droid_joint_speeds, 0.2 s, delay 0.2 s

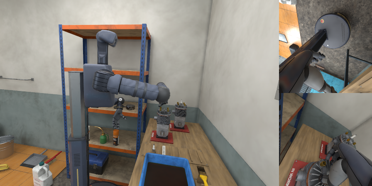R joints 79 8 -85 83 63 -58 27, 544 135 272, -1 0 -100, 61 79 -1, 12, tips 18 28 106, 17 66 108, 7 43 74, -10 40 66, -21 39 60. L joints -38 14 9 136 54 -102 136, 199 149 119, 26 -88 -40, 57 -20 80, 96, tips 15 12 123, 21 -106 124, 4 -106 125, -13 -107 122, -28 -104 102. Torso joints 824. Base. Camera 116 -969 602, 20 96 -18, 98 -19 5

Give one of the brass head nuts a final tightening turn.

[-0.09, -0.04, 0.03, -0.22, 0.37, 0.07, -0.81, 0.87, 0.000, 0.000, 0.000, 0.000, 0.000, 0.000, 0.000, 0.000, 0.000, 0.000, 0.000, 0.000, 0.000, 0.000, 0.000, 0.00, 0.00, 0.01, 0.00, 0.01, 0.00, -0.01, 0.00, 0.000, 0.000, 0.000, 0.000, 0.000, 0.000, 0.000, 0.000, 0.000, 0.000, 0.000, 0.000, 0.000, 0.000, 0.000, 0.000, 0.000, 0.000, 0.00]
